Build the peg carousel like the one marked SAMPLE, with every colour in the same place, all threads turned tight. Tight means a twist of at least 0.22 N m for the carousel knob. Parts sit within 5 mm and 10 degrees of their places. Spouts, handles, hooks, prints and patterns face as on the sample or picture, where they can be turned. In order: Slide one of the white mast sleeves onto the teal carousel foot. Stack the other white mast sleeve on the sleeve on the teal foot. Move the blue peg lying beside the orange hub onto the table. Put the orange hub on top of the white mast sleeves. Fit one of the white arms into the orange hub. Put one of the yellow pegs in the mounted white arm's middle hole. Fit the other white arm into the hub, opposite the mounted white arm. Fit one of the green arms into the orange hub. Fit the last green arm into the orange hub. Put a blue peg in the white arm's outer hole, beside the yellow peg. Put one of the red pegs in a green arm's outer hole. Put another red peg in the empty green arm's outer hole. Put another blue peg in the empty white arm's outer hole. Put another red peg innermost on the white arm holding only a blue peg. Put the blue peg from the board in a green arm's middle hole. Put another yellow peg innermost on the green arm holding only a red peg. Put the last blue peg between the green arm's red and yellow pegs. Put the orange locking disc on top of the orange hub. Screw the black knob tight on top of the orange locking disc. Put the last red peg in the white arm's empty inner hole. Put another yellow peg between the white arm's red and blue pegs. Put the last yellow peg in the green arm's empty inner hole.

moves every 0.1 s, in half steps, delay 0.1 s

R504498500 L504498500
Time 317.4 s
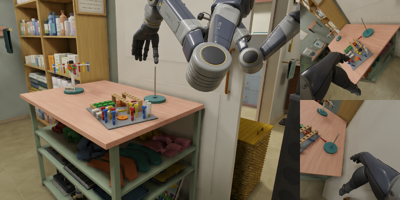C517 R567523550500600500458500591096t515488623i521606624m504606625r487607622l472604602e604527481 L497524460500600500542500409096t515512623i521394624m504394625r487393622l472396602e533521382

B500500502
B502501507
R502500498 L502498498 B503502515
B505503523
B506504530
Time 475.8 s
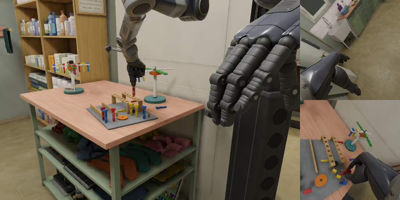C517 R478557520500600498529502596002t515535625i516559626m507544566r490541559l479540554e486473426 L531524317500600500596500527096t515512623i521394624m504394625r487393622l472396602e614521340

R513440594498478500500
R513442594498478500500
R513446596500478498500
R511450598500478498500e475462597
R513456600500478500500e475492591
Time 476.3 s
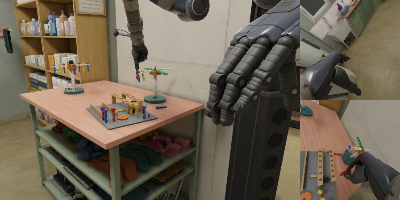C517 R482539548501600497508503600002t515535625i516559626m507545566r490541559l478541553e472450459 L531524317500600500596500527096t515512623i521394624m504394625r487393622l472396602e614521340

R513462604500478500500e475512593
R511470606500476498500e479520601
R513478608500474498500
R513486608498476500500
R514492610498476500500
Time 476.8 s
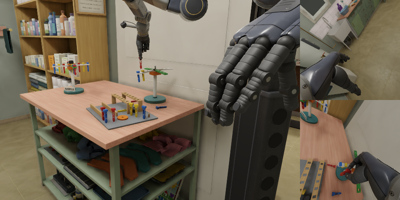C517 R485531577503600496486504599002t515535625i516559626m507545566r490541559l478541553e468453488 L531524317500600500596500527096t515512623i521394624m504394625r487393622l472396602e614521340

R514500610500476500500e514532610
R513506608500476498500
R513510608500476498500
R513510606500478500500
R513510602500478500500e555524598
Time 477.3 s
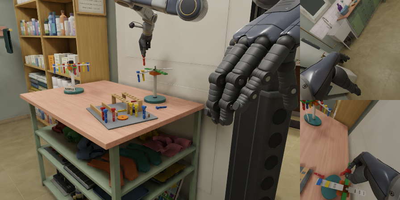C517 R489532607506600496464506593002t515535625i516559626m507545566r490541559l478541553e476462518 L531523317500600500596500527096t515512623i521394624m504394625r487393622l472396602e614521339

R511510590500480500500e559522588
R508516560500488502500
R503522528502494502500
R500514508
R498502500
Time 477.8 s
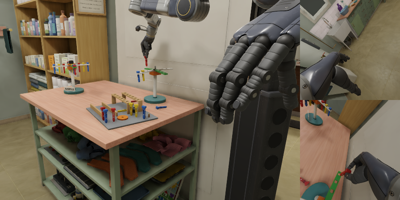C517 R491536624506600496453507588002t515535625i516559626m507545566r490541559l478541553e486467531 L531523318500600500596500527096t515512623i521394624m504394625r487393622l472396602e614521339

hold
hold
hold
hold
R504498496
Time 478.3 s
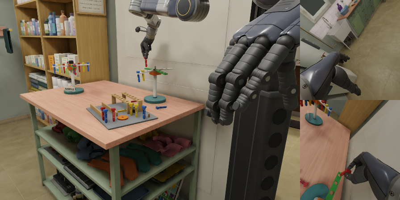C517 R491536624506600496453506588002t515535625i516559626m507545566r490541559l478541553e486468531 L531523317500600500596500527096t515512623i521394624m504394625r487393622l472396602e614521339

hold
hold
hold
hold
R502500498502502500500
R502502496502506500500
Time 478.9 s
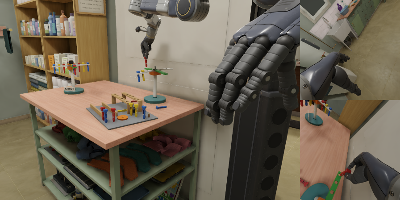C517 R491536624506600497453506588002t515535625i516559626m507545566r490541559l478541553e485467531 L531523317500600500596500527096t515512623i521394624m504394625r487393622l472396602e614521339

R502506496502506500500
R502510498
R504518498502502500500
R504526498
R506542498e502516504
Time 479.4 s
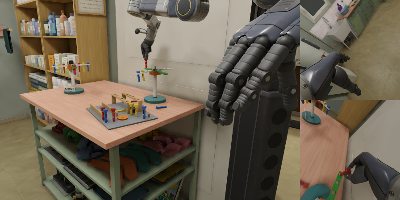C517 R491540623506600498456504590002t515535625i516559626m507545566r490541559l478541553e484470530 L531523317500600500596500527096t515512623i521394624m504394625r487393622l472396602e614521339

R508556498e506522510
R506550498
R504534498
R502516498
hold
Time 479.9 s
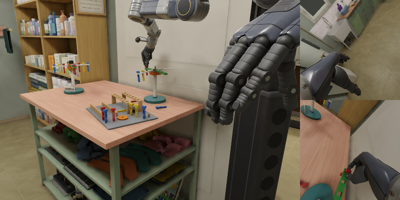C517 R492552623506600498456504590002t515535625i516559626m507545566r490541559l478541553e485475531 L531523318500600500596500527096t515512623i521394624m504394625r487393622l472396602e614521339

hold
hold
hold
Rt501506498i500494498
Rt500502500i500498500
Rt500499500i500501500
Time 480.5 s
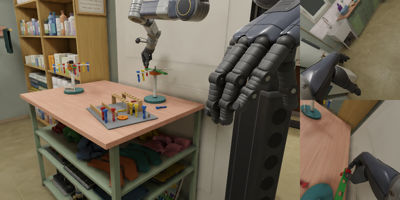C517 R492552623506600498456504590003t515535625i516559626m507545566r490541559l478541553e485475531 L531523317500600500596500527096t515512623i521394624m504394625r487393622l472396602e614521339

Rt500498500i500502500
Rt500497500i500503500
Rt500496500i500504500
Rt500495500i499505500m500499503r500500502l500500502
Ri499503499m500499504r500500504l500500503
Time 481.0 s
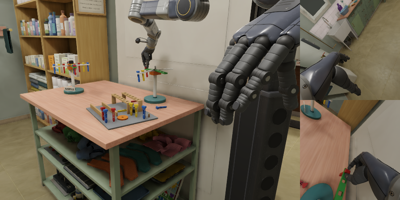C517 R492552623506600498456504590008t515531625i516563626m507545566r490541559l478541553e485475531 L531523317500600500596500527096t515512623i521394624m504394625r487393622l472396602e614521339

Rm500500503l501498505
Rm500500502r500501503l501498503
R502496498m500500502r500500502l501499503
R502484500r500500502
R500468498m499500502
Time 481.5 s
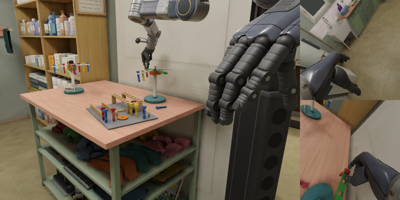C517 R492552623506600498456504590012t515528625i515566625m507544571r490541564l479539559e485475531 L531523317500600500596500527096t515512623i521394624m504394625r487393622l472396602e614521339

R501460484500502500500m499500502r500499501
R501458464500508500500m500500502r500499501e475462467
R502468432500516502500m500500502
R503482406500522502500
R503488394500526500500e449472406
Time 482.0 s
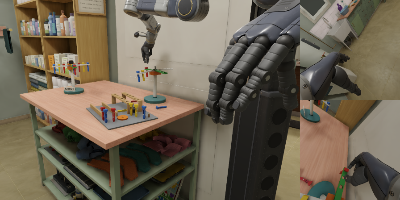C517 R492543612505600498464504593012t515528625i515566625m506544573r490540566l479539560e476466518 L531523318500600500596500527096t515512623i521394624m504394625r487393622l472396602e614521339

R502490392500528500500e457472401
R504494392500526502500e465476399
R505498394500526502500e473482397
R505506394500526500500e481486395
R505514396500526500500e489488396
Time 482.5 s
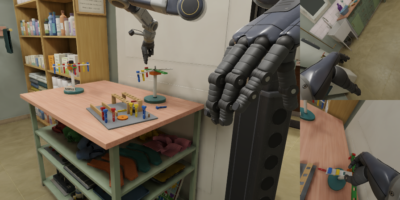C517 R491541583503600498488502599012t515528625i515566625m506544574r490540566l479539560e466460490 L531524317500600500596500527096t515512623i521394624m504394625r487393622l472396602e614521340

R505522396500526502500e497492400
R503528398500526502500e505494406
R503538402500524500500e509498410
R503544406500524500500e513498420
R503552410500522500500
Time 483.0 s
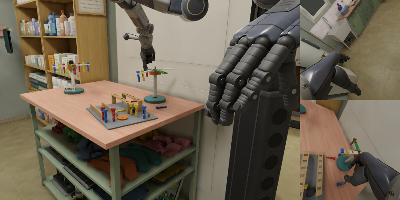C517 R491549554502600499513501599012t515528625i515566625m506544574r490540566l479539560e468459464 L531524317500600500596500527096t515512623i521394624m504394625r487393622l472396602e614521339

R503558414500522500500e517530421
R503562414500522502500e525560403
R501562414500522502500e537568399
R503562416500522502500e549568400
R503562418500524502500e559568410
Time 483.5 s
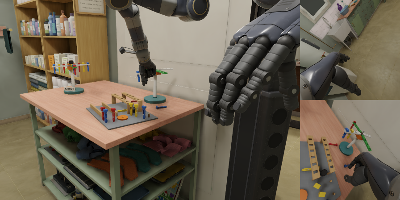C517 R491565530501600499532500595012t515528625i515566625m506544574r490540566l479539560e476473438 L531524317500600500596500527096t515512623i521394624m504394625r487393622l472396602e614521340

R503558422500522502500
R504552430500520502500
R502538450500516502500
R501524468498510500500
R500512486
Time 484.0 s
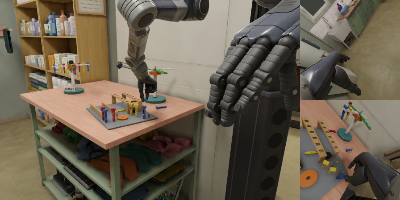C517 R492578511500600501548499588012t515528625i515566625m506544574r490540566l479539560e491485422 L531524317500600500596500527096t515512623i521394624m504394625r487393622l472396602e614521340

hold
hold
hold
hold
hold
R500500504
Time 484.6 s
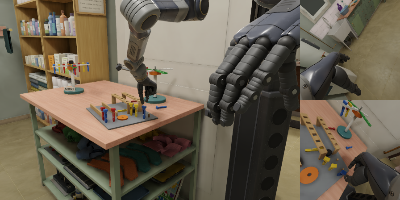C517 R492579510500600500548500588012t515528625i515566625m506544574r490540566l479539560e491485422 L531524317500600500596500527096t515512623i521394624m504394625r487393622l472396602e614521340

hold
R500502504
hold
hold
hold
R498512502500502502500
